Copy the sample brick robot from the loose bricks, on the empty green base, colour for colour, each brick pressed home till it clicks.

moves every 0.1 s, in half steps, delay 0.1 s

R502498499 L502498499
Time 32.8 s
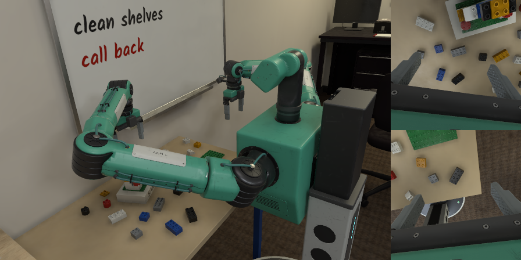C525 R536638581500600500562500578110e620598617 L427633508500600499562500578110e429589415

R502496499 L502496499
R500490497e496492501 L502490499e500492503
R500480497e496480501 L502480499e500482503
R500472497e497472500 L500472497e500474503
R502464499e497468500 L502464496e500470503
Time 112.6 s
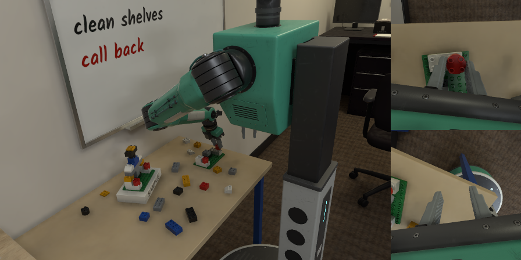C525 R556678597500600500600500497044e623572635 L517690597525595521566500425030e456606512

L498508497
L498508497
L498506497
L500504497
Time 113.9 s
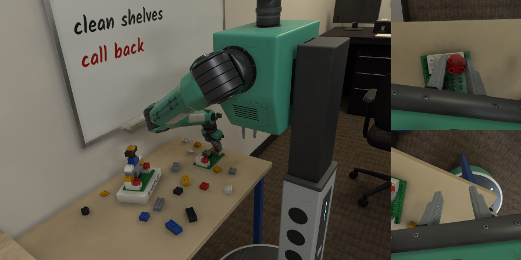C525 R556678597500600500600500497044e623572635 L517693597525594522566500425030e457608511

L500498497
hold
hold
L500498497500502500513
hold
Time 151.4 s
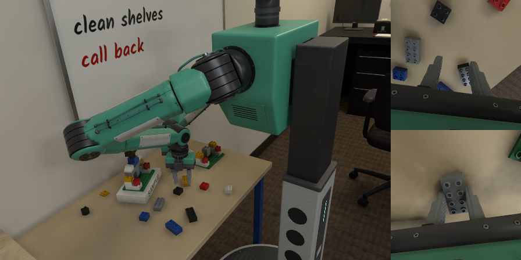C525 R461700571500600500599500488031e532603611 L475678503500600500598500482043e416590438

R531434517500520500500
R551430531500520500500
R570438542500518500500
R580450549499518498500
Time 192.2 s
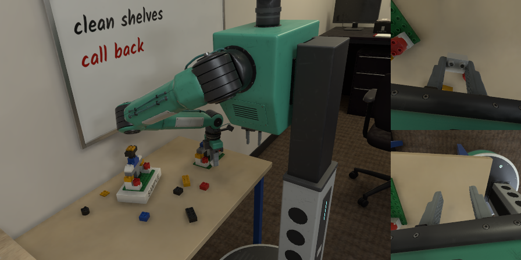C525 R559677579500600500592500460044e617579635 L508682547500600500534499406031e435599495

L458470580501462502500
L461472580502462499500
L462478579500462500500
L463490571501460502500
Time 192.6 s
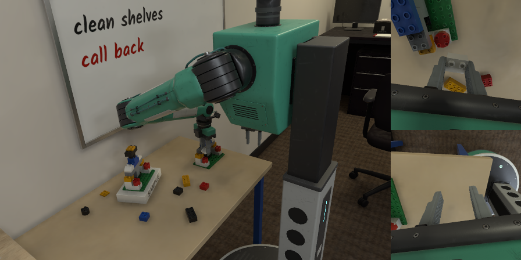C525 R559677579500600500592500460044e617579635 L499675565501600500560499420031e437596499

L472502556503462500500
L483512531503468500500e514508512
L494516509501476502500
L499512498501488502500
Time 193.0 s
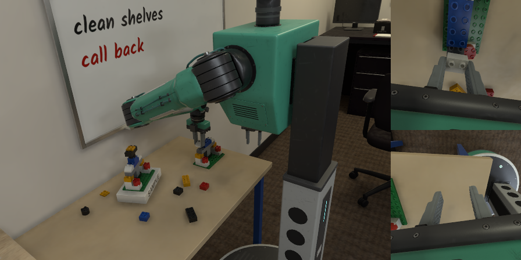C525 R559677579500600500592500460044e617579635 L493676577500600500581500441031e441598503

L500504497500496500500
hold
hold
L507504502
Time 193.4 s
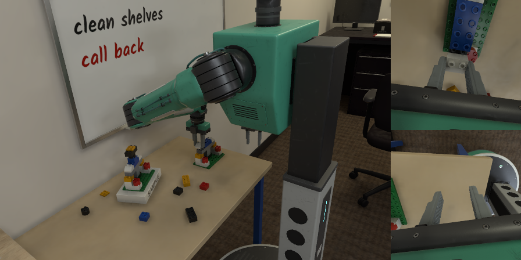C525 R559677579500600500592500460044e617579635 L493677577500600500583500444031e441598503

L512508506
L509508506
L503506500
L500504497
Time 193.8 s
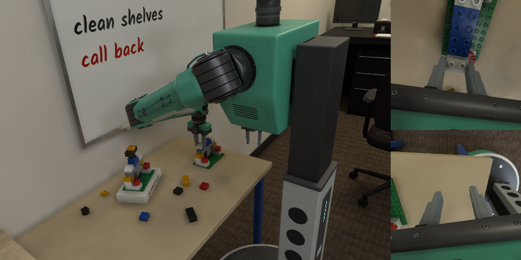C525 R559677579500600500592500460044e617579635 L494679579500600500583500444031e443600504

L499504496
L500508497
R500500497 L500514497
L500516497
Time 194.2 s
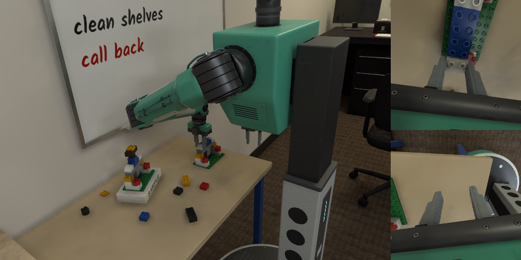C525 R559677579500600500592500460044e617579635 L494680579500600500583500444031e444600504

L500518497
hold
hold
L500504497
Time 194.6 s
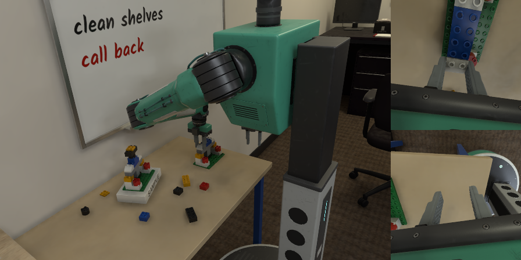C525 R559678579500600500592500460044e617579635 L494681579500600500583500444031e444601504

L500498497
hold
hold
L500498497500500500513
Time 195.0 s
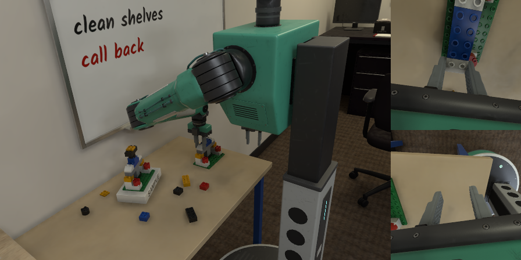C525 R559678579500600500592500460044e617579635 L494681579500600500583500444031e444601504

hold
hold
hold
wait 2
L497478492
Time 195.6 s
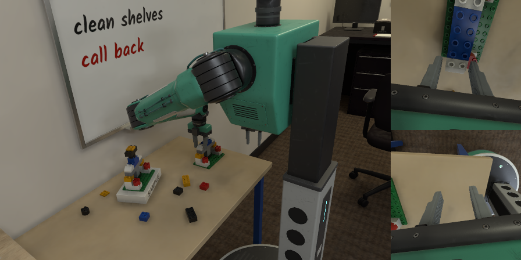C525 R559678579500600500592500460044e617579635 L494681579500600500583500444044e444601504

L491462482
L476468455502496499500
L461484429502494499510e448486444
L449492413500492500500
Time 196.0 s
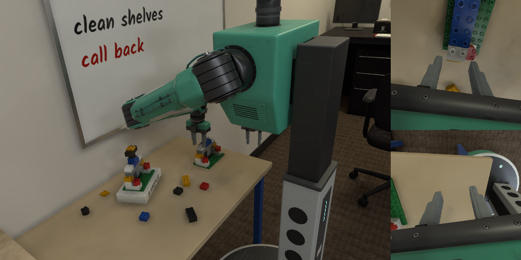C525 R559678579500600500592500460044e617579635 L492675575500600500583500445044e439598500

L447498410500492500500
L447504407500492500500
L447506407500492500500
L448506406498492501500
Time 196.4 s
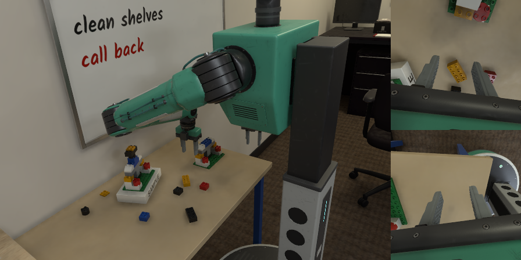C525 R559678579500600500592500460044e617579635 L480675556500600501586500450054e427596482

L447508407498492501500e465484411
L448510409499494498500
L446508410500494500500
L448510409500492500500
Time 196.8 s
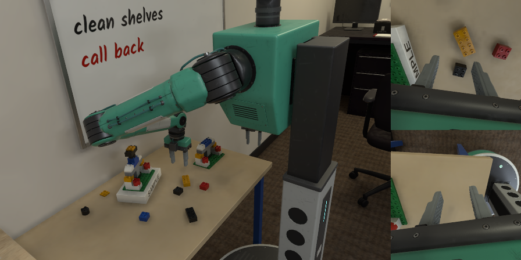C525 R559678579500600500592500460044e617579635 L469677536500600500589500455054e419594462

L448510409500492500500
L447512407500492500500e490474404
L447512407500492500500
L448512412500492500500
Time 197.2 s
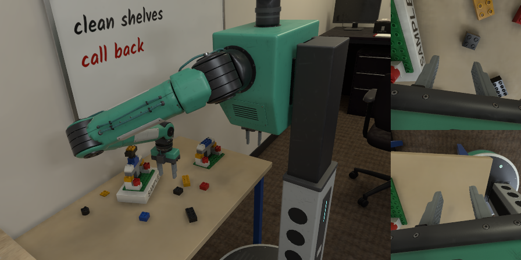C525 R559678579500600500592500460044e617579635 L457679516500600501592500460054e416590440

L449516410498492501500
L448518409498492501500
L449520410500492500500
L454524420500492500500
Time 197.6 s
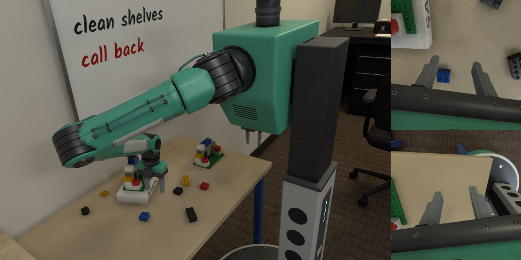C525 R559678579500600500592500460044e617579635 L444683494500600500594500466054e419583414

L461528432500492500500e512482450
L474528452500494500500
L484524472500496500500
L496514488
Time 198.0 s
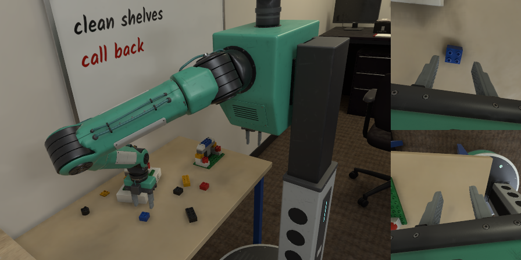C525 R558678578500600500592500460044e617579635 L436690482500600500596500471054e421581406

hold
L500498500
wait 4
L503500500
hold
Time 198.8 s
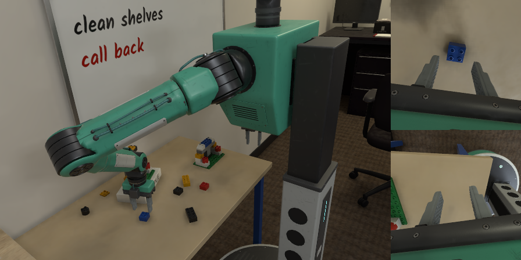C525 R558678578500600500592500460044e617579635 L436691481500600500596500472054e421581406

hold
L502498499500498500500
hold
L501508502
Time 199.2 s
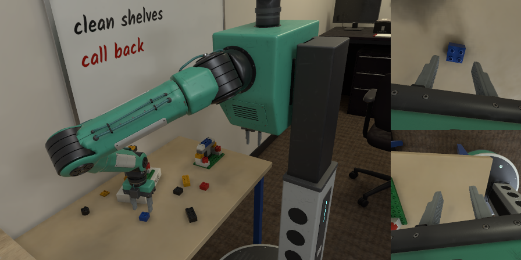C525 R558678578500600500592500460044e617579635 L436691481500600500596500472054e421582406

L502526503
L502538503
L501540502
L500532500
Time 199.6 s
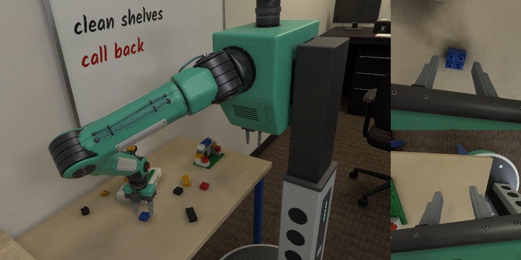C525 R558678579500600500592500460044e617579635 L436697482500600500596500472054e421584409

L503522500
L502510499
hold
hold
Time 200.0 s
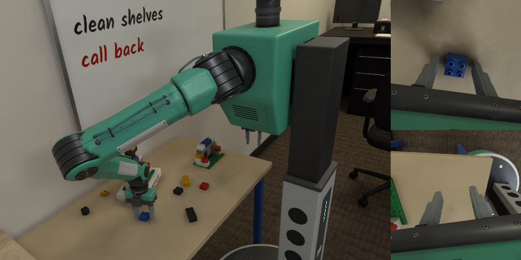C525 R558678578500600500592500460044e617579635 L436701482500600500596500472054e421587411

L502498499500500500460
L500500500500500500460
L500500500500500500460
L502498499500500500490
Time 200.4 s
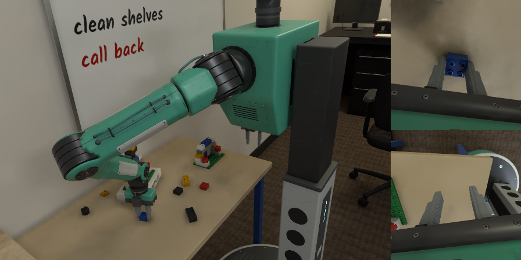C525 R559678578500600500592500460044e617579635 L436701482500600500596500472031e421587411

L502498499500500500490
L502498499500500500490
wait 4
L505480506
L513460517
L527454542500502500500
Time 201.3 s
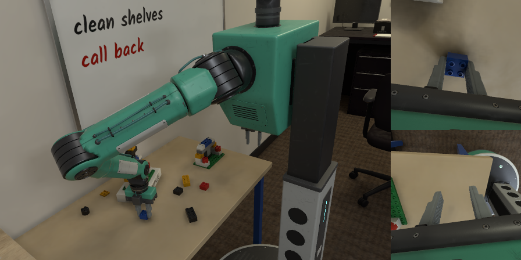C525 R558678578500600500592500460044e617579635 L437699483500600500596500472031e421587411

L541458564500506500500e484504552
L551462580498508501500e482512572
L554466587500508500500e486518581
L555468589500506500500e490522586
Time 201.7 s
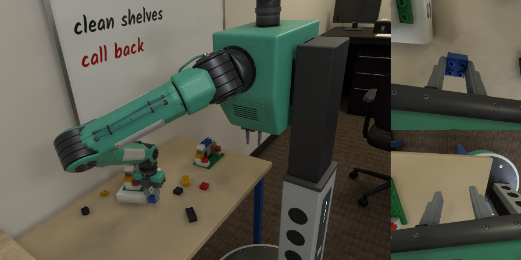C525 R558678579500600500592500460044e617579635 L446690498500600500595500468031e418587420

L555470589500506500500e494520590
L557472588500508500500e497520595
L555472589502508499500e503518596
L556474590502506499500e507516598
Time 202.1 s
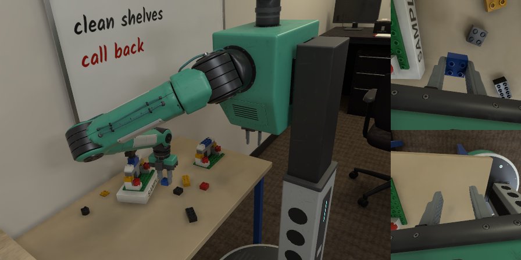C525 R559678579500600500592500460044e617579635 L459683520500600500593500463031e417593444

L555474589501506502500
L557474588501508502500
L557474588500508500500
L555476589500508500500
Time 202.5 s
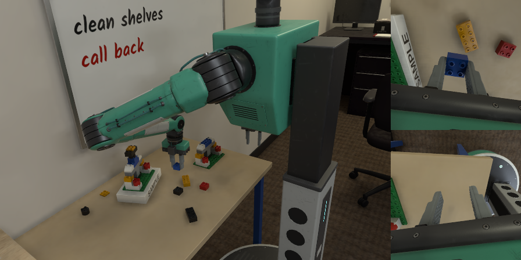C525 R559678579500600500592500460044e617579635 L470678537500600500591500458031e419595460

L555476589502506499500e532502599
L557476588502506499500
L555476589503508500500
L555478589501508502500
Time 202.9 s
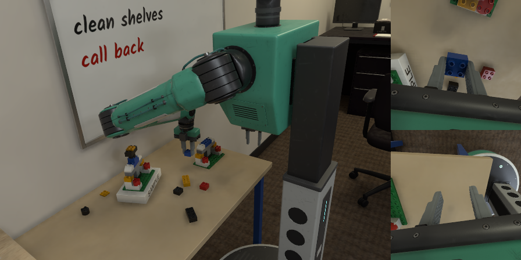C525 R559678579500600500592500460044e617579635 L482673557500600500589500454031e426596482

L555480589500506500500
L556482590502506499500
L557484588503508500500e563492583
L550492575501508502500e561492574
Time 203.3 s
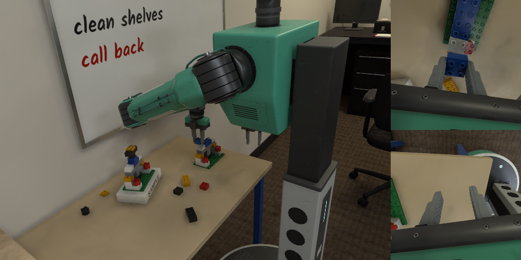C525 R559678579500600500592500460044e617579635 L494670577500600500586500449031e438597501

L540502562500506500500e556498558
L522512536502506499500
L508518511
L502514499503502500500
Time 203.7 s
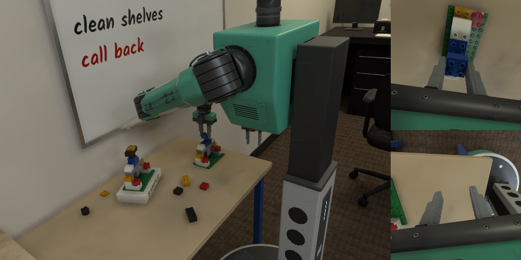C525 R559678579500600500592500460044e617579635 L501671589500600500583500445031e449596513

hold
hold
hold
L498502497500502500500
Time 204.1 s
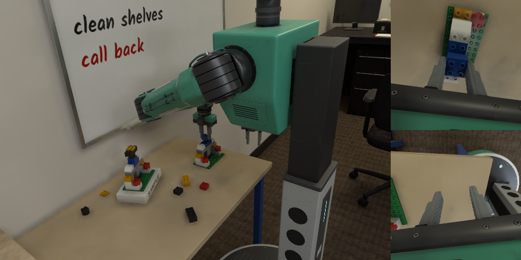C525 R559678579500600500592500460044e617579635 L501672589500600501583500444031e450597513

L498508497
L498508497
L500504497
L500504497
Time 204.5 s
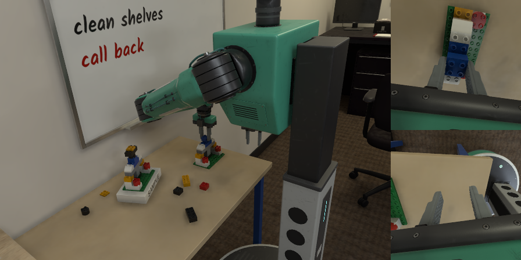C525 R559678579500600500592500460044e617579635 L501674589500600500583500444031e450597513

L500504497
L500508497
L500510497
L500512497
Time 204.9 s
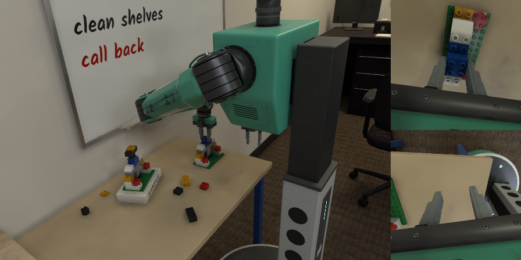C525 R559678579500600500592500460044e617579635 L501675589500600501583500444031e451598513

L500514497
L500512497
L500510497
L500504497
L500498497
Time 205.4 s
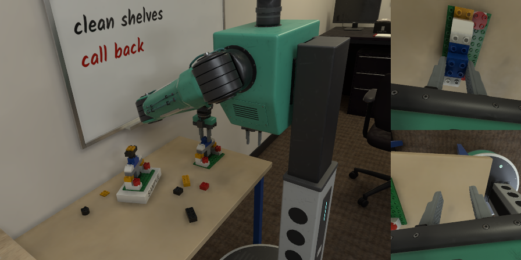C525 R559678579500600500592500460044e617579635 L501676589500600501583500444031e451598513

hold
hold
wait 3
L501498494
hold
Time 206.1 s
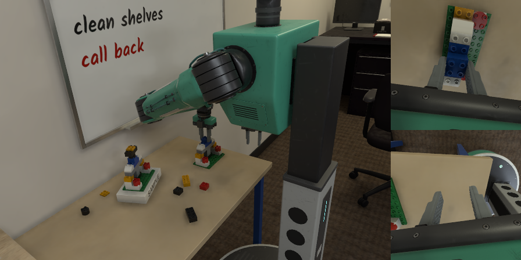C525 R559678579500600500592500460044e617579635 L501676589500600501583500444031e451598513

hold
hold
L500498497498500501513
hold
hold
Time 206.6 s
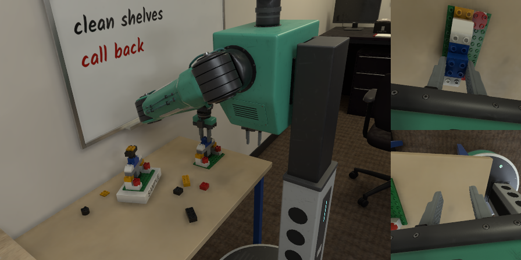C525 R559678579500600500592500460044e617579635 L501676589500600500583500444038e451598513

hold
hold
hold
L499474496
L497450490
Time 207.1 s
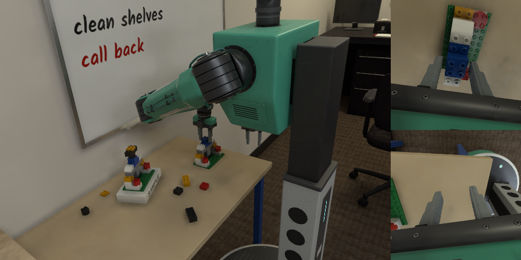C525 R559678579500600500592500460044e617579635 L501675589500600500583500444044e451598513

L485440467
L470444440500498500510e441472459
L457458420502496499500e431474442
L450474408e431486427
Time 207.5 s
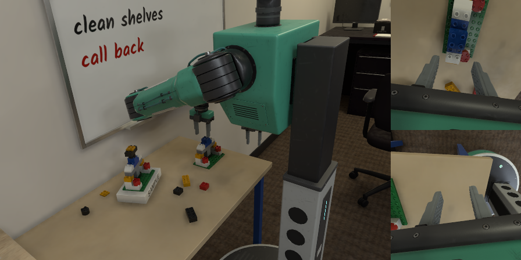C525 R559678579500600500592500460044e617579635 L496663580499600500583501444054e443593508

L448488402499496498500e437494417
L448494399
L448502399498496501500
L448506399498496501500
